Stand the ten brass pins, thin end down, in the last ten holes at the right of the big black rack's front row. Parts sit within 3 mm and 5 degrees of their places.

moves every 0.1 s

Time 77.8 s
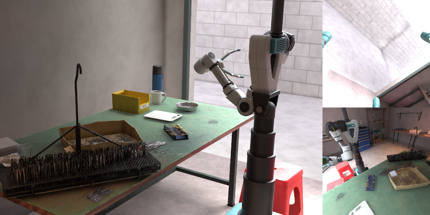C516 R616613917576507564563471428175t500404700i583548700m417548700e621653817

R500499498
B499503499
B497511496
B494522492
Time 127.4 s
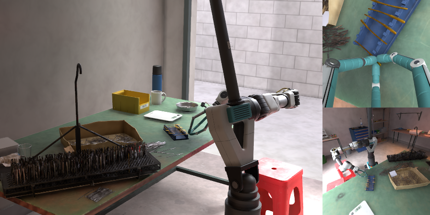C516 R545701842429567479564574519001t500495699i507503700m492503700e677642818

R499480498
R498475498
R498474498
R498479498
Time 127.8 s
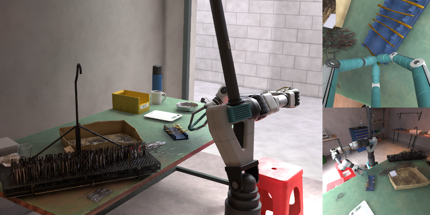C516 R544693842429567479564574519000t500496699i507502700m492503700e677641818

R499485498
R499490499
hold
hold
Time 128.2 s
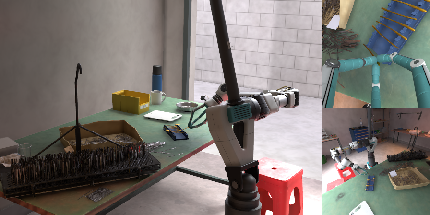C516 R544690842429567479564574519000t500496699i507502700m492503700e677640818

hold
R499494495502499500500
R498488490504498499500
R495479480510494498500
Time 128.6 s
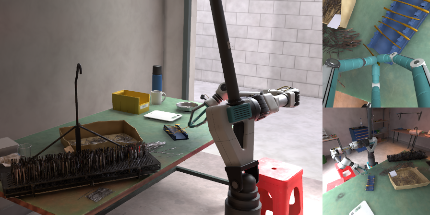C516 R544689840430568480565573522000t500496699i507502700m492503700e677640818

R492470471515490496500
R488462459523485494500e489496510
R485456449528480492500
R482455440533475490500
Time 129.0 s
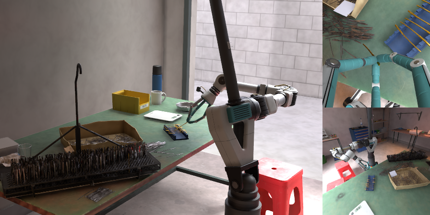C516 R541677827437577487562560551000t500496699i507502700m492503700e674639821

R480457434536470488500
R479462431537467487500
R477465429535465486500
R476469426533463486500e392472537
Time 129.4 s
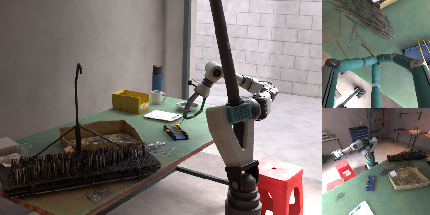C516 R535666806451587500541523588000t500496699i507502700m492503700e650638835

R474473424530461486500
R473477422528458487500
R472481422525456488500
R470484421521454489500e395455485
